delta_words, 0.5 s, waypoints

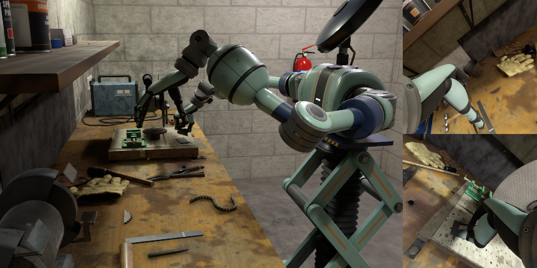R -78 434 1613, -1 100 0, -99 -1 -16, 0, tips 15 40 112, 22 38 98, 7 44 64, -10 42 57. L -100 228 978, 0 100 0, 99 0 15, 96, tips 15 12 123, 21 -106 124, 4 -106 125, -13 -107 122. Camera 1380, 0 26 97, 100 0 0

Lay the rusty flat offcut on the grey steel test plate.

R right 5 down 16 away 2 cw 14 open 1t506523481i500498502m500501499r500501499 L right 0 tipaway 0
